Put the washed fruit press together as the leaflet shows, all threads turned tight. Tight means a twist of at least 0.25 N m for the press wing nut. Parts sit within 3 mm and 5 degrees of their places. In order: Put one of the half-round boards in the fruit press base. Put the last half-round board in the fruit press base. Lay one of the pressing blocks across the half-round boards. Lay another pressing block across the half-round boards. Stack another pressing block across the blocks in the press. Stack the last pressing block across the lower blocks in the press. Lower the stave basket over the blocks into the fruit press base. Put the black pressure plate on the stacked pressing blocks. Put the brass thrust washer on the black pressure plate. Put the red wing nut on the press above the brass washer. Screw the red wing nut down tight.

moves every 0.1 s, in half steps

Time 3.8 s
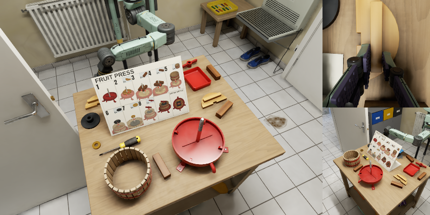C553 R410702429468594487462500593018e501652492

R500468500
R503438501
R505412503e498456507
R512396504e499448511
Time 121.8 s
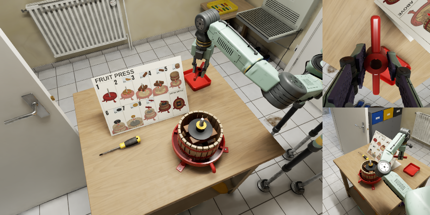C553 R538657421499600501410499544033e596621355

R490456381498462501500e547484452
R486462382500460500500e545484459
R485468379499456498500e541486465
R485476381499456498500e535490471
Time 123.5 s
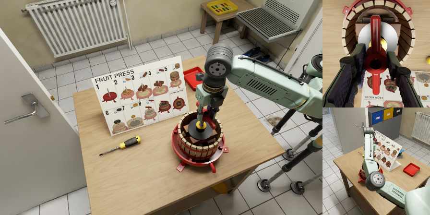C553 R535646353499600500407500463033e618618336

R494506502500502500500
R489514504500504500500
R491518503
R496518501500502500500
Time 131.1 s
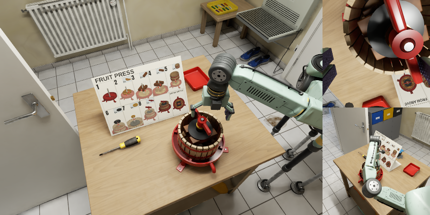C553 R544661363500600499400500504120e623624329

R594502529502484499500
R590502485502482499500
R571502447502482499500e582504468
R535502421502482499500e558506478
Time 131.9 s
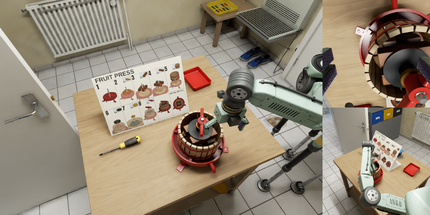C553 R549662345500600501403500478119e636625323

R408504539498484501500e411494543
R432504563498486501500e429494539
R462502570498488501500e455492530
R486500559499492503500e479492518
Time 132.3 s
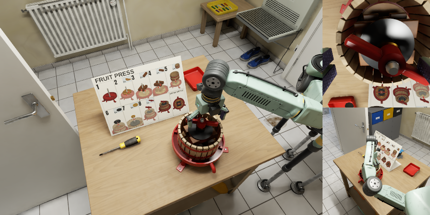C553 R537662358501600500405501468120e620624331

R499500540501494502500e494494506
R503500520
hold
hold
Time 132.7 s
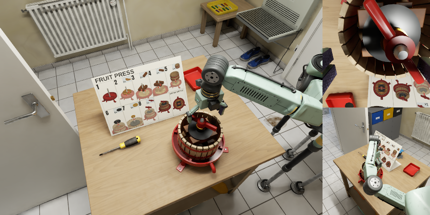C553 R537662362500600500406500466120e620623332

hold
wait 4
R508502516
R518504534
R525502538
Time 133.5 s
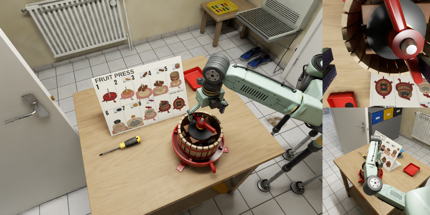C553 R539663365500600500406500466120e620623332

R529500530
R525500519
R519500513
hold
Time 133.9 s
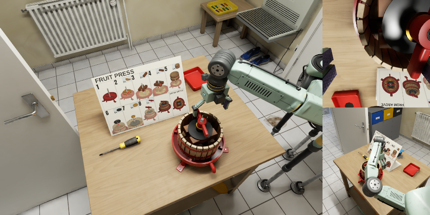C553 R543663369499600500406499465120e623622330

hold
R499484503
R491466499
R489432497498500507500e501466521
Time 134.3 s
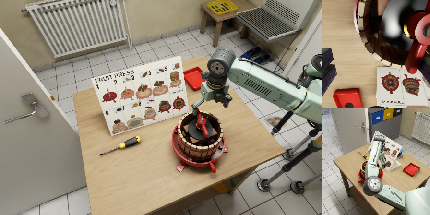C553 R542659370500600500406500466120e622621332

R492410496496500514500e513460519
R495400497493500523500e514482504
R497408497491500530500e509508489
R497434497492500528500e511508488
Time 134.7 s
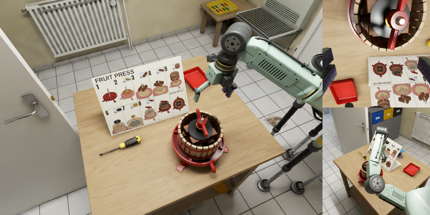C553 R541639369484599496407483466120e624617333

R497458499496500518500
R500480500497500509500
R500494500
hold
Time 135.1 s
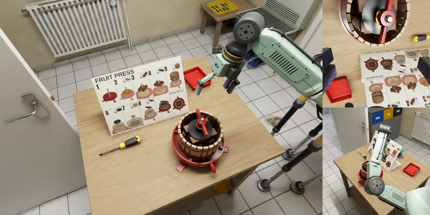C553 R541634369475597494409474467120e626616332

hold
hold
hold
hold
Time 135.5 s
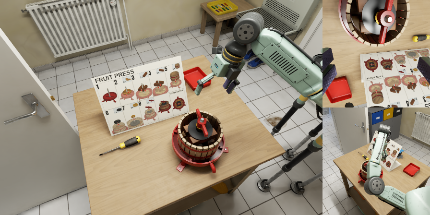C553 R541634369475597494409474467120e626616332

hold
hold
hold
hold
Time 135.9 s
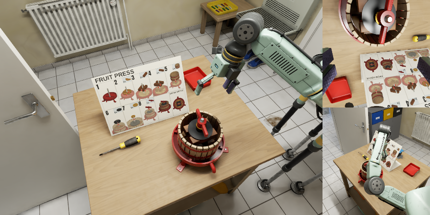C553 R541634369475597494409474467120e626616332

done
